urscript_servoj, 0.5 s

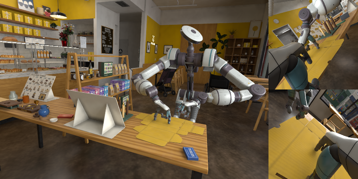R joints 74 37 -67 92 81 -57 -51, 698 -37 21, 15 1 -99, -2 100 1, 69, tips 21 -4 153, 21 117 155, 8 55 93. L joints 49 58 -68 129 -7 -38 61, 529 75 33, 34 -23 -91, -75 52 -41, 34, tips 23 -20 139, 24 -96 141, 8 -54 93. Torso joints 473. Base. Camera 1881 376 530, -84 -49 -21, -51 86 4
servoj([1.2963, 0.6381, -1.1690, 1.6109, 1.4183, -0.9868, -0.8902]) # right
rq_move(107) # right
set_thumb([0.021, -0.004, 0.153]) # right
set_index([0.021, 0.117, 0.155]) # right
set_middle([0.008, 0.055, 0.093]) # right
servoj([0.8488, 1.0056, -1.1827, 2.2572, -0.1252, -0.6676, 1.0623]) # left
rq_move(181) # left
set_thumb([0.023, -0.020, 0.139]) # left
set_index([0.024, -0.096, 0.141]) # left
set_middle([0.008, -0.054, 0.093]) # left
set_torso([0.473])
set_base([0.000, 0.000, 0.0000])

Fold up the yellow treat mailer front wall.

servoj([1.2856, 0.6269, -1.1755, 1.5829, 1.4162, -0.9770, -0.9107]) # right
rq_move(114) # right
set_thumb([0.022, 0.001, 0.153]) # right
set_index([0.023, 0.119, 0.154]) # right
set_middle([0.009, 0.055, 0.093]) # right
servoj([0.8072, 0.9886, -1.1620, 2.2161, -0.1838, -0.6236, 1.0846]) # left
rq_move(182) # left
set_thumb([0.023, -0.021, 0.139]) # left
set_torso([0.472])
set_base([0.000, 0.000, -0.0001])
